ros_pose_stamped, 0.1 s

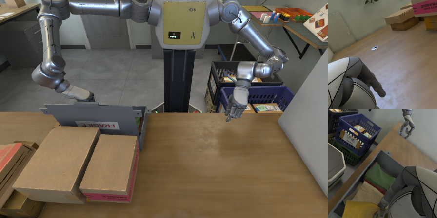R 520 -456 118, 0 0 -100, 2 100 0, 0, tips 17 43 133, 18 59 135, 7 49 68, -11 47 60. L 527 213 94, 13 -23 -96, -98 12 -16, 16, tips 15 -28 134, 16 -73 136, 7 -47 80, -11 -43 72. Base. Camera 1099 -71 682, -72 -3 -69, -3 100 -1
right_pose: {position: {x: 0.5204, y: -0.4560, z: 0.1176}, orientation: {x: -0.008, y: -1.000, z: 0.001, w: 0.000}}
right_gripper: {position: 0.0000}
right_thumb: {thumb_x: 0.0174, thumb_y: 0.0433, thumb_z: 0.1334}
right_index: {index_x: 0.0176, index_y: 0.0592, index_z: 0.1346}
right_middle: {middle_x: 0.0070, middle_y: 0.0486, middle_z: 0.0677}
right_ring: {ring_x: -0.0108, ring_y: 0.0465, ring_z: 0.0604}
left_pose: {position: {x: 0.5272, y: 0.2127, z: 0.0940}, orientation: {x: 0.651, y: -0.747, z: 0.131, w: 0.025}}
left_gripper: {position: 0.0160}
left_thumb: {thumb_x: 0.0149, thumb_y: -0.0280, thumb_z: 0.1339}
left_index: {index_x: 0.0165, index_y: -0.0732, index_z: 0.1355}
left_middle: {middle_x: 0.0068, middle_y: -0.0472, middle_z: 0.0802}
left_ring: {ring_x: -0.0107, ring_y: -0.0432, ring_z: 0.0715}
base: {forward: 0.0000, left: 0.0000, turn_left: 0.000}

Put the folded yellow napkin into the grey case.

right_pose: {position: {x: 0.5202, y: -0.4466, z: 0.1095}, orientation: {x: -0.008, y: -1.000, z: 0.001, w: -0.001}}
right_thumb: {thumb_x: 0.0184, thumb_y: 0.0573, thumb_z: 0.1284}
right_index: {index_x: 0.0198, index_y: 0.0449, index_z: 0.1287}
right_middle: {middle_x: 0.0069, middle_y: 0.0486, middle_z: 0.0677}
right_ring: {ring_x: -0.0108, ring_y: 0.0464, ring_z: 0.0609}
left_pose: {position: {x: 0.5272, y: 0.2125, z: 0.0941}, orientation: {x: 0.651, y: -0.747, z: 0.131, w: 0.026}}
left_gripper: {position: 0.0161}
left_thumb: {thumb_x: 0.0152, thumb_y: -0.0284, thumb_z: 0.1340}
left_index: {index_x: 0.0161, index_y: -0.0728, index_z: 0.1355}
left_middle: {middle_x: 0.0068, middle_y: -0.0472, middle_z: 0.0801}
left_ring: {ring_x: -0.0107, ring_y: -0.0430, ring_z: 0.0708}
base: {forward: 0.0000, left: 0.0001, turn_left: 0.000}
